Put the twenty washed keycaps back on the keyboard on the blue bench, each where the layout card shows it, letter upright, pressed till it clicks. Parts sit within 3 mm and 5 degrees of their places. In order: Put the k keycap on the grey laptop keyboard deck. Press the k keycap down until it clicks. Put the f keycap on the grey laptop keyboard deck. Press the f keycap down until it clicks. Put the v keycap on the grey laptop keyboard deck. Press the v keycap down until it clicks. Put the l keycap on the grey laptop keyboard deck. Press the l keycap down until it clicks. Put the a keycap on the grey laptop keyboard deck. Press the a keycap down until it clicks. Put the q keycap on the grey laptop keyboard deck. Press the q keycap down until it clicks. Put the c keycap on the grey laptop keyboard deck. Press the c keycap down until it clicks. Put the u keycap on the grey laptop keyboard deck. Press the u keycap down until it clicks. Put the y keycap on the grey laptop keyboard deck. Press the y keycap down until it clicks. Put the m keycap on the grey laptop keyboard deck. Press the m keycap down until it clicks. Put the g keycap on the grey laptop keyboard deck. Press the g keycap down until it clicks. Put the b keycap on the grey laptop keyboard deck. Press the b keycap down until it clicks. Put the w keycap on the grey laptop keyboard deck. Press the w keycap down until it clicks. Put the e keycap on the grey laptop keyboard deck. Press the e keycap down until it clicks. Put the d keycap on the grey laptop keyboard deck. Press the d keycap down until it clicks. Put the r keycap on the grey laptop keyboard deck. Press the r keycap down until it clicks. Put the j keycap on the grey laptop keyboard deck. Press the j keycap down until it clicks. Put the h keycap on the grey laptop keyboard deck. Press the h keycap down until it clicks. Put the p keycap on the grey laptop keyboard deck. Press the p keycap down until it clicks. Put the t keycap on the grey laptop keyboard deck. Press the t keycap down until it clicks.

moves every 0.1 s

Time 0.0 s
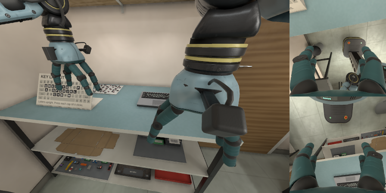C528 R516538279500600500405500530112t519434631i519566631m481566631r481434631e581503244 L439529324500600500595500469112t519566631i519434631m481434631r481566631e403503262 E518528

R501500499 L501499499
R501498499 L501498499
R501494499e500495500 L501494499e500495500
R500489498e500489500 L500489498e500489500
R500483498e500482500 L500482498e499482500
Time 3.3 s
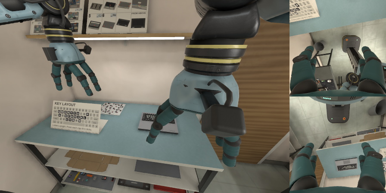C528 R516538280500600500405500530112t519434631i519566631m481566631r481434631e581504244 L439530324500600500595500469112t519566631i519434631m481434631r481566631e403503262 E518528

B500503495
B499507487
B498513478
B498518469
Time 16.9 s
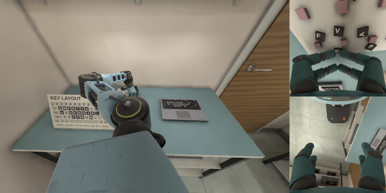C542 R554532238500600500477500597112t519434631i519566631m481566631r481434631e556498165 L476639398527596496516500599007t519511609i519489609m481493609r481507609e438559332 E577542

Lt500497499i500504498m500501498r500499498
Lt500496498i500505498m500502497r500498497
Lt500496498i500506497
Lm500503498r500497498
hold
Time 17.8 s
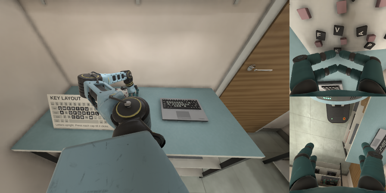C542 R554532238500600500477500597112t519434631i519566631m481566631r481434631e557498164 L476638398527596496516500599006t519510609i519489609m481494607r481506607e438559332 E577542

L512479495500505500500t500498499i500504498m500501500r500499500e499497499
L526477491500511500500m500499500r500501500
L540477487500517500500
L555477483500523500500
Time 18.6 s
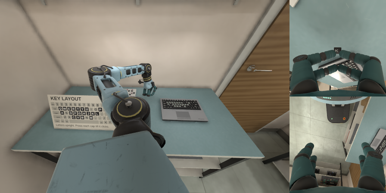C542 R554533238500600500477500597112t519434631i519566631m481566631r481434631e557498164 L511623388521596484561500579006t519510609i519489609m481493608r481507608e446555340 E577542

L571482478499531500500e546499528
L571488479500531500500i500503498
L570494479500530499500
L570498480500530499500
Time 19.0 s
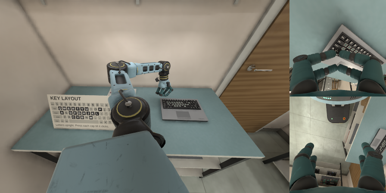C542 R554532238500600500477500597112t519434631i519566631m481566631r481434631e556498164 L532619382514596477584501555006t519510609i519489609m481493608r481507608e463554349 E577542

L569499480500530499500i500504498
L569499480500530499500i500504497m500501499r500499499
L568499481500529499500t500497498i500505497m500502499r500498499
L562499483501527499500
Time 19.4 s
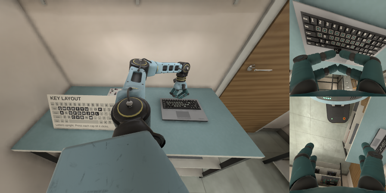C542 R554532238500600500477500597112t519434631i519566631m481566631r481434631e556498164 L557619375505596472598501521006t519510609i519489609m481493608r481507608e488553354 E577542

L553499485501523499500i500506496m500503498r500497498
L538498489501517499500t500496498
L524497493501510499500
L511498497501505499500
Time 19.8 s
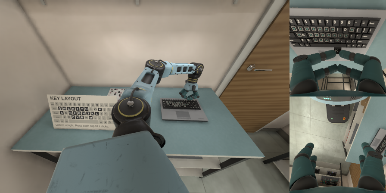C542 R553532238500600500477500597112t519434631i519566631m481566631r481434631e556497164 L572619371499596472600500497005t519510610i519489609m481494607r481506607e505553352 E577542

L503500499t500497498i500504497m500501499r500499499
Lt500498498m500499500r500501500
Li500503498
hold
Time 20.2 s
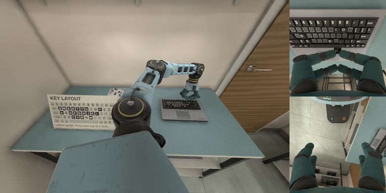C542 R553532238500600500477500597112t519434631i519566631m481566631r481434631e556497164 L573619371499596473600500496006t519510609i519489609m481493608r481507608e506553351 E577542

Lt500498499m500501500r500499500
hold
hold
L500501499
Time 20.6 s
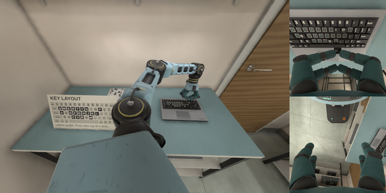C542 R553532238500600500477500597112t519434631i519566631m481566631r481434631e556497164 L573619371499596473600500496006t519510609i519489609m481493608r481507608e506553351 E577542

L500505499
L501513499
L501519499
L501522499
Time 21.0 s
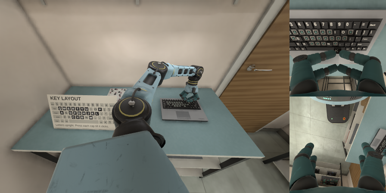C542 R553532238500600500477500597112t519434631i519566631m481566631r481434631e556497164 L574624372499596472600500496006t519510609i519489609m481493608r481507608e508555351 E577542

L501521499500499500500
L501518499
L500514499
L500511499
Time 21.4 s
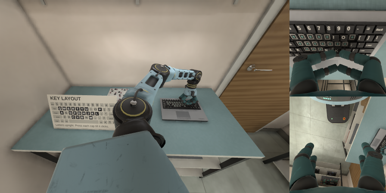C542 R553532238500600500477500597112t519434631i519566631m481566631r481434631e556497164 L574630371499596472600500497006t519510609i519489609m481493608r481507608e510557350 E577542

L499508499
L499505499
hold
hold
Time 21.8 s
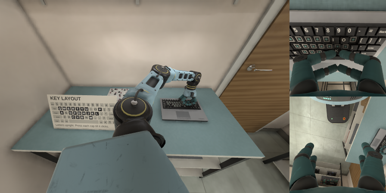C542 R553532238500600500477500597112t519434631i519566631m481566631r481434631e556497164 L574633372499596472600500497006t519510609i519489609m481493608r481507608e511558349 E577542

hold
L499502499t500497498i500505497m500501499r500498499
L499506499t500496498i500506496m500503498r500497498
L499507499t500496497
L499506499t500497498i500505497
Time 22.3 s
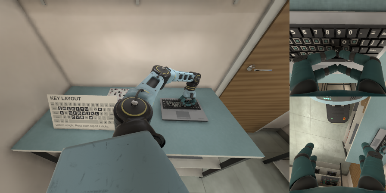C542 R553532238500600500477500597112t519434631i519566631m481566631r481434631e556497164 L574634372499596472600500497005t519510609i519489609m481493608r481506608e511559349 E577542

Lt500499499i500502499m500501500r500499500
Lt500501500i500499500m500498500r500502500
Lt500504500i500496500m500496500r500504500
Lt500504500m500495500r500504500
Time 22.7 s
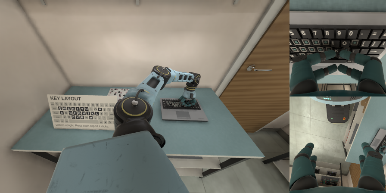C542 R553532238500600500477500597112t519434631i519566631m481566631r481434631e556497164 L574635372499596472600500497009t519512609i519487609m481491608r481509608e512559349 E577542

Lm500495500r500505500
Li500499500m500496501r500504501
Lr500503501
Li500501500r500502501
L499496498
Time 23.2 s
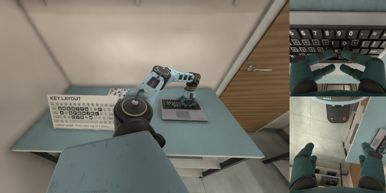C542 R553532238500600500477500597112t519434631i519566631m481566631r481434631e556497164 L574635372499596472600500497013t519514609i519485609m481487609r481513609e512559349 E577542

L499493498t500495500i500505500m500504501r500495501
L499493497i500505500
L499496496t500495500i500505500m500505500r500495500
Lt500495500i500505500m500505500r500495500
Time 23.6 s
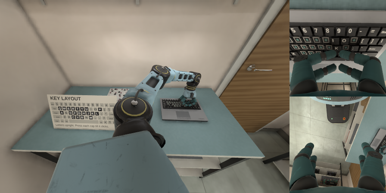C542 R553532238500600500477500597112t519434631i519566631m481566631r481434631e556497164 L574634371499596472600500497004t519510609i519490609m481490609r481509610e511559349 E577542

L499500498t500495500i500505500m500505500r500495500
Lt500499499i500501499m500501499r500498499
L499501499t500497497i500505496m500505496r500494496
L499503499t500496497i500506495m500506495r500494495
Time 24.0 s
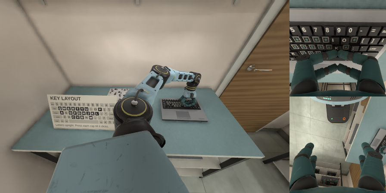C542 R553532238500600500477500597112t519434631i519566631m481566631r481434631e556497164 L574634371499596472600500497000t519507609i519493609m481493609r481506609e511559349 E577542

L499504499t500494496i500509494m500509494r500491493
L499506499t500497499i500504498m500505497r500495497
L499507498t500499500i500502500m500502499r500498499
L499508498t500497498i500506497m500506496r500494496
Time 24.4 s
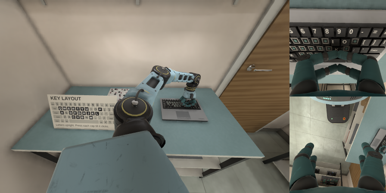C542 R553532238500600500477500597112t519434631i519566631m481566631r481434631e556498165 L574635371499596473600500497000t519505608i519494608m481494609r481505609e512560350 E577542

Lt500494496i500510494m500510492r500490492
L499506499i500511493m500512491r500488491
Lr500489491
Li500510494
L499504499
L499496499
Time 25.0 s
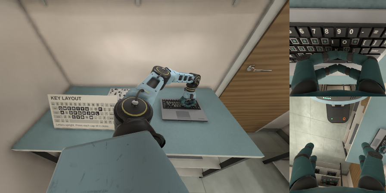C542 R554532239500600500477500597112t519434631i519566631m481566631r481434631e556498165 L575636372500596473600500497000t519505606i519495606m481495608r481505609e512560350 E577542

L498487499e497491502
L494479500499499500500t500497498i500506496m500506494r500494494
L486475500500496500500t500504500i500498499m500498498r500502498
L470479502500491500500t500508501i500492501m500492500r500508500
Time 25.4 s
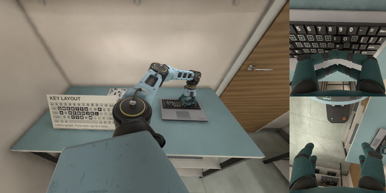C542 R553532238500600500477500597112t519434631i519566631m481566631r481434631e555497164 L572630371500596473600500498000t519506608i519494608m481494608r481506608e507556350 E577542

L455485505500486500500t500508501i500492501m500492501r500509501
L439492509499481500500r500507501
L429496511499478500500
L423498512499476500500
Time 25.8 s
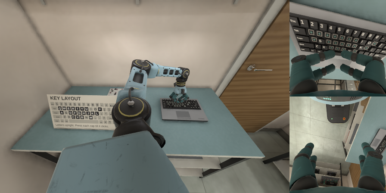C542 R553532238500600500477500597112t519434631i519566631m481566631r481434631e556497164 L554627374506596474598499519011t519514609i519487609m481487609r481514609e485554354 E577542

L420499511499475500500
L420499512499475501500e430499481
L420499512499475501500e435500476
L420499513499475501500e442500473
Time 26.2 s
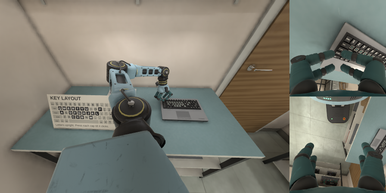C542 R554532238500600500477500597112t519434631i519566631m481566631r481434631e556498164 L527626379514596477588499547012t519514609i519486609m481486609r481514609e460553348 E577542

L419500514499475501500e446498469
L419500514499475500500e453498468
L419500514500475500500e459497468
L419501514500475501500e465497468
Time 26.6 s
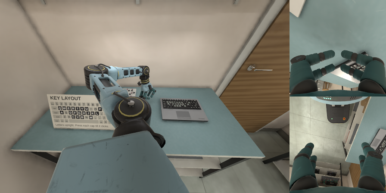C542 R554532238500600500477500597112t519434631i519566631m481566631r481434631e556498164 L499627384521596481570499572012t519514609i519486609m481486609r481514609e442552336 E577542

L420502514500476501500e472499471
L427505513500478501500e479501477
L437509511500481500500e486504483
L454512508500486501500e492505489
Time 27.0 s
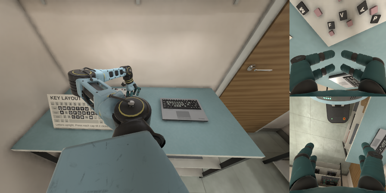C542 R554532238500600500477500597112t519434631i519566631m481566631r481434631e557498165 L474628389525596487547499588012t519514609i519486609m481486609r481514609e434553328 E577542

L470512505500491501500
L486511502
L494508500
L499505499
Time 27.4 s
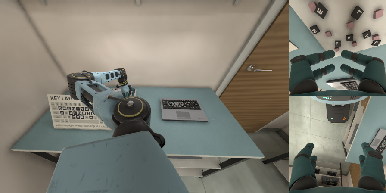C542 R554532238500600500477500597112t519434631i519566631m481566631r481434631e557498164 L466633390526596489540500592012t519514609i519486609m481486609r481514609e433555326 E577542

hold
hold
hold
L500507499
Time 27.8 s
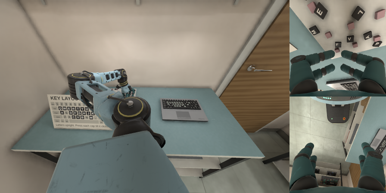C542 R554532238500600500477500597112t519434631i519566631m481566631r481434631e557498164 L466634390525596489540500592012t519514609i519486609m481486609r481514609e433555326 E577542

L501515500
L501517500
L500513499
L499507499
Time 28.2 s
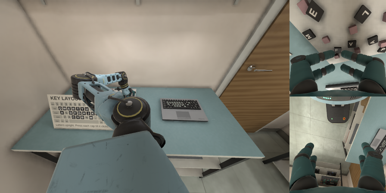C542 R554532238500600500477500597112t519434631i519566631m481566631r481434631e557498164 L466639390525596489540500591012t519514609i519486609m481486609r481514609e434557328 E577542

L500503499t500495500i500505500m500505500r500495500
hold
Lr500495500
Lt500501500i500499500m500505500r500495500
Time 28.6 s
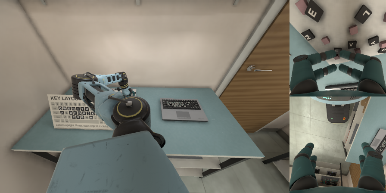C542 R554532238500600500477500597112t519434631i519566631m481566631r481434631e557498165 L466640390525596489540500592006t519511609i519489609m481491609r481509609e434557328 E577542

Li500499500m500505500r500495500
Lm500505500r500495500
Lt500498500i500502499m500501499r500499499
Lt500496499i500505498m500502497r500498497
hold
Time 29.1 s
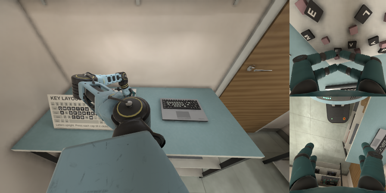C542 R554532238500600500477500597112t519434631i519566631m481566631r481434631e557498165 L466640390525596489540500592006t519511609i519489609m481493608r481507609e434557328 E577542

Lt500496498m500503497r500497497
Li500506497
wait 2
L499496499
L500491498
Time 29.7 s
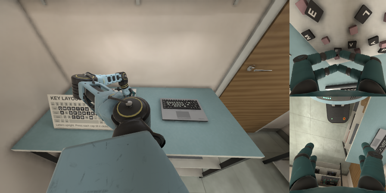C542 R554532238500600500477500597112t519434631i519566631m481566631r481434631e557498165 L466639390525596489540500591006t519511609i519489609m481494608r481506608e434557328 E577542

L505484497500502500500t500497498i500505497m500502499
L512479496500505500500t500498499i500504498m500501500r500499500e499495499
L527477493500510500500
L542477490500516499500m500500499
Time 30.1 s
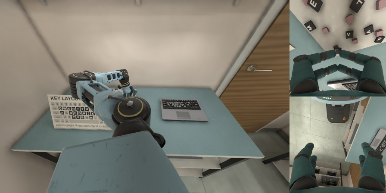C542 R554532238500600500477500597112t519434631i519566631m481566631r481434631e557498164 L469634389524596488544500590006t519511609i519489610m481493608r481507608e434555327 E577542

L558480487500521499500r500499499
L568484484500525500500e520496523
L574489483500528500500i500504497m500502499e527501527
L575494482499529500500e534503531
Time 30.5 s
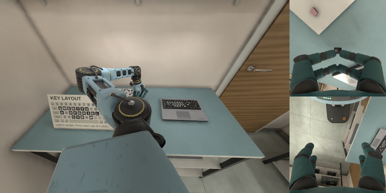C542 R554532238500600500477500597112t519434631i519566631m481566631r481434631e557498165 L489628385521596483565500576006t519511609i519489610m481493608r481507608e439553334 E577542

L575497483499529499500m500501500e541502533
L574499483500528499500e546503532
L574499484500528499500e551502530
L574499484500528499500e557502527
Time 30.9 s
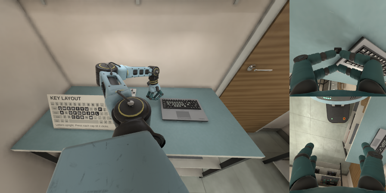C542 R554532238500600500477500597112t519434631i519566631m481566631r481434631e556498164 L519627379512596475589500545006t519511609i519489610m481493608r481507608e455553346 E577542

L574499484500528500500i500505497m500502499r500498499
L572499485501528499500t500497498i500505496m500502498r500498498
L565502486501525499500i500506496m500503498r500497498
L556506488501522499500
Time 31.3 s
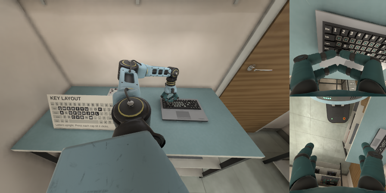C542 R554532238500600500477500597112t519434631i519566631m481566631r481434631e556497164 L544627374503596472599501512006t519511609i519489609m481493608r481506608e477554353 E577542

L540509491501516499500
L525511495501510499500
L512510497
L504508499
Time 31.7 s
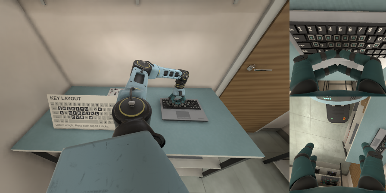C542 R553532238500600500477500597112t519434631i519566631m481566631r481434631e556497164 L554630372499596472600500497005t519511609i519489609m481494608r481506608e490555354 E577542

L500505499i500505496m500501499r500499499
Lt500498499i500504497
hold
Lm500501500r500499500
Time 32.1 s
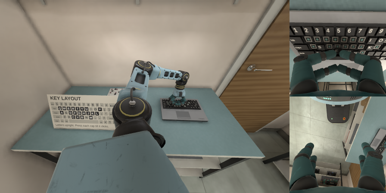C542 R553532238500600500477500597112t519434631i519566631m481566631r481434631e556497164 L555632372499596473600500497006t519511610i519489609m481493608r481507608e491555354 E577542

hold
hold
L499502499t500497498i500506496m500503498r500497498
L499506499t500496497m500504497r500496497
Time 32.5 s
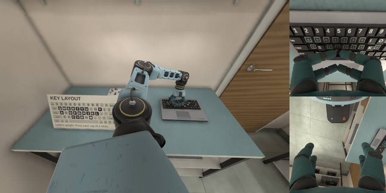C542 R553532238500600500477500597112t519434631i519566631m481566631r481434631e556497164 L555633372499596473600500497005t519511610i519490609m481493608r481506608e491555354 E577542

L499507499i500507495
L499505499t500497498i500505497m500503498r500497498
L499503499t500499500i500502499m500501500r500499500
Lt500501500i500499500m500499500r500501500
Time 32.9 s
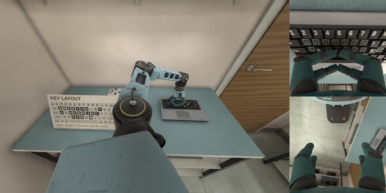C542 R553532238500600500477500597112t519434631i519566631m481566631r481434631e556497164 L555635372499596473600500497006t519511610i519489609m481494608r481506608e492555354 E577542

Lt500504500i500497500m500496500r500504500
Lt500505500i500496500m500496500r500504500
Lt500503500m500495500r500506500
Lm500496501
